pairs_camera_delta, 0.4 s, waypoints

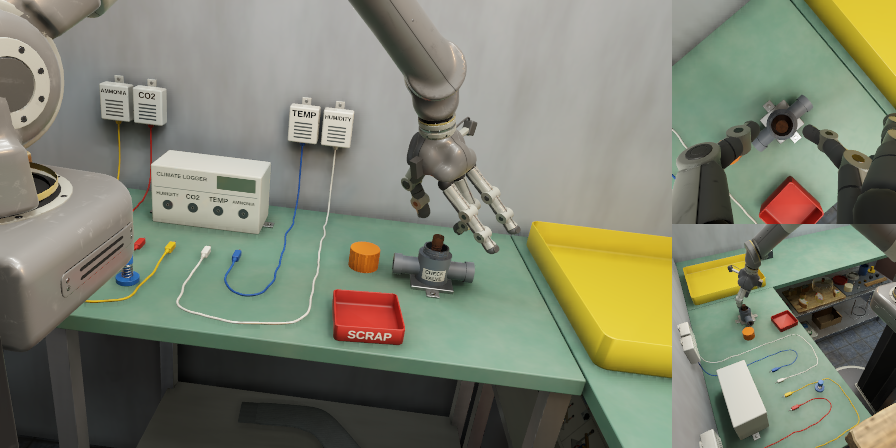R 193 -14 1005, 16 78 61, 67 36 -65, 58, tips 0 -45 176, 30 124 157, 0 36 178, -30 124 157. Base. Camera 507, 10 -91 -40

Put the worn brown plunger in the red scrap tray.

position x=-1 y=+1 z=-1 rotation rx=-0.1 ry=-0.2 rz=+0.0 grip=-12 thumb thumb_x=+0 thumb_y=+8 thumb_z=-1 middle middle_x=+0 middle_y=-4 middle_z=-1 ring ring_x=+0 ring_y=-1 ring_z=+0 | base forward=+0 left=+0 turn_left=+0.0
